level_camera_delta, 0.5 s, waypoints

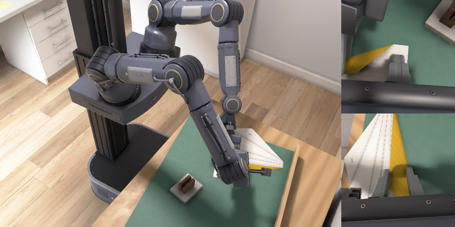R 278 997 661, 39 75 53, 2 57 -82, 29. L 190 1008 676, -14 73 -67, -98 0 20, 0. Base. Camera 1039, 1 74 68, 100 -1 0

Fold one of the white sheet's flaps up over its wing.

R465508496501500507501 L501507501501500500500 B500500500
